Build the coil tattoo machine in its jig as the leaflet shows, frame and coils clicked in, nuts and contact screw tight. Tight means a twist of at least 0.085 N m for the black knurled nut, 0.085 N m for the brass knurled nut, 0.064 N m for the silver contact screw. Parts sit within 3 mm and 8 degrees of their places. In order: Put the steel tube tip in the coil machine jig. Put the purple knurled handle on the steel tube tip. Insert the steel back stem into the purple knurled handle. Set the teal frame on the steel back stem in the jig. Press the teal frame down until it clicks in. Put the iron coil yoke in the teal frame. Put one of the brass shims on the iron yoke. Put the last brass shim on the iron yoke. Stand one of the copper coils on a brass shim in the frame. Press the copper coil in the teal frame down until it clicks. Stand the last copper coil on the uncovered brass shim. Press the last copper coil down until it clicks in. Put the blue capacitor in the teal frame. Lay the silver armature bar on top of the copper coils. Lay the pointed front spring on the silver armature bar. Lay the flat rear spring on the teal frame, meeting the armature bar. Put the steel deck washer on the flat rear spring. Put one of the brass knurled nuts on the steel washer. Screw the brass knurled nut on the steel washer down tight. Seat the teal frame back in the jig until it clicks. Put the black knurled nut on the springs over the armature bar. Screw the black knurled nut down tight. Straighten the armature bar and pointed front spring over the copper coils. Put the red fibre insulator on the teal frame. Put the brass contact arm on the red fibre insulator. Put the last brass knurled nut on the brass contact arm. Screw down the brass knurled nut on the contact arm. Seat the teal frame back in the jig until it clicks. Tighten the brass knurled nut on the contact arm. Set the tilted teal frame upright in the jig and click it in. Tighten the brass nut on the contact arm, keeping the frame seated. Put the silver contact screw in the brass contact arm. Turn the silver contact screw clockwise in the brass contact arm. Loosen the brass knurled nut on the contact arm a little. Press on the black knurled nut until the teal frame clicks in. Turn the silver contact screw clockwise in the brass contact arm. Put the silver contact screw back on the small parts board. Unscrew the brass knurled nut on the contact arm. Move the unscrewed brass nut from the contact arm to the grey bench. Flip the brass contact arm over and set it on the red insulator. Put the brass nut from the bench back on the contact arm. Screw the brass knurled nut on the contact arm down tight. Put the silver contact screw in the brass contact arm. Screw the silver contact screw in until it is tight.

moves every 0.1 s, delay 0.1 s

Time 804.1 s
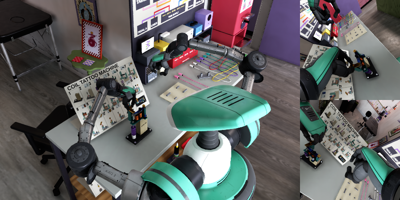C541 R507687520500600499415501553007t517531606i518563608m507544574r490540566l478539560e610660502 L473711487505600501442503419002t514466624i519442625m506456572r491460565l478461558e442681388

Lt498488498i502510497
Lt499488498i501510497
Li500510497
L500500500t497499500i503501500
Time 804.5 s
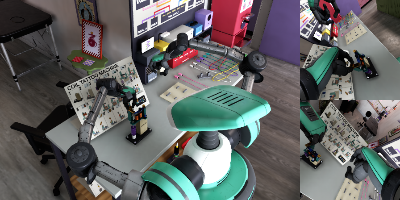C541 R507687520500600499415501553007t517531606i518563608m507544574r490540566l478539560e610660502 L473711487505600501442503419000t508463625i523444625m506456572r491460565l478461558e442681388

Lt495502500i505498500
hold
Lt500505500i499495500
Lt507506500i493494500
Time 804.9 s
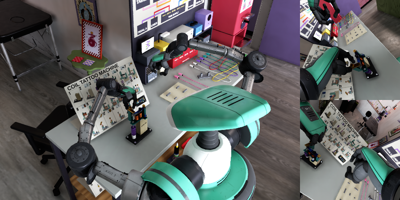C541 R507688520500600499415501553007t517531606i518563608m507544574r490540566l478539560e610661502 L473711487505600501442503419000t503463625i528444625m506456572r491460565l478461558e442681388

Lt512506500i489494500
Lt511503499i490498500
Lt506498499i494502499
Lt503493498i499508498
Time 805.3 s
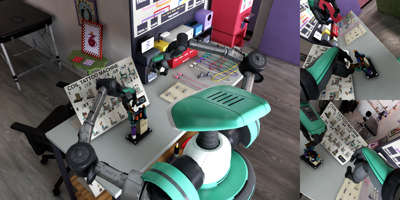C541 R507687520500600499415501553007t517531606i518563608m507544574r490540566l478539560e610660502 L473711487505600501442503419008t514469625i518437625m506456572r491460565l478461558e442681388

Lt501489498i501511498
Lt499491498i502510498
Lt498491498
Lt498491498
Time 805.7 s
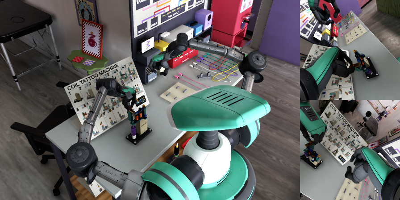C541 R507687520500600499415501553007t517531606i518563608m507544574r490540566l478539560e610660502 L473711487505600501442503419002t516466624i516441625m506456572r491460565l478461558e442681388

Lt498491498i503509497
Lt498490498
Lt498489498i504510497
Lt498489498i503510497
Lt498488497i502511497
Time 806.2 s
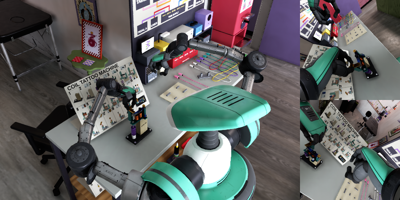C541 R507687520500600499415501553007t517531606i518563608m507544574r490540566l478539560e610660502 L473711487505600501442503419001t512465625i520442625m506456572r491460565l478461558e442681388

hold
Lt497498500i502502500
Lt496501500i504499500
Lt495502500i504498500
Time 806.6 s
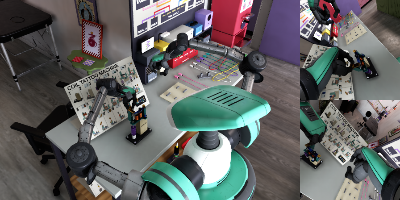C541 R507687520500600499415501553007t517531606i518563608m507544574r490540566l478539560e610660502 L473711487505600501442503419000t507462624i524445625m506456572r491460565l478461558e442681388

Lt498503500i501496500
Lt505506500i496494500
Lt510507500i490494500
Lt512505500i489496500
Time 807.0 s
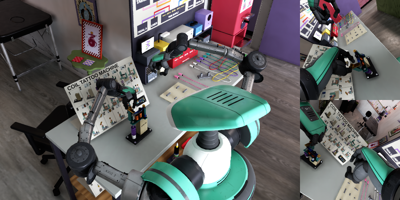C541 R507687520500600499415501553007t517531606i518563608m507544574r490540566l478539560e610661502 L473711487505600501442503419002t504466624i526441625m506456572r491460565l478461558e442681388

Lt508501499i492500499
Lt504494499i497506499
Lt502490498i501510498
Lt501489498i502511498
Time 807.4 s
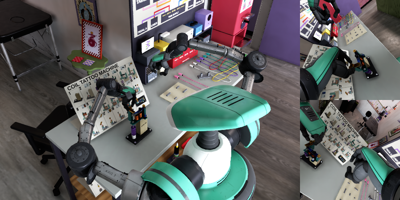C541 R507687520500600499415501553007t517531606i518563608m507544574r490540566l478539560e610660502 L473711487505600501442503419006t516468624i516439625m506456572r491460565l478461558e442681388

Lt498491498
hold
Lt497491498i502509497
Lt498490498i503510497
Lt498490498i504510497
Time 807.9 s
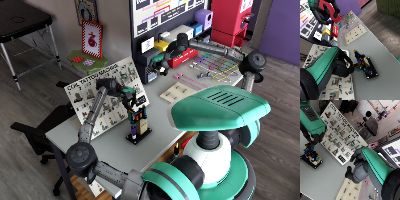C541 R507687520500600499415501553007t517531606i518563608m507544574r490540566l478539560e610660502 L473711487505600501442503419002t514466624i517442625m506456572r491460565l478461558e442681388

Lt498489498i504510497
Lt499489498i503511497
Lt500489498
Li499510497
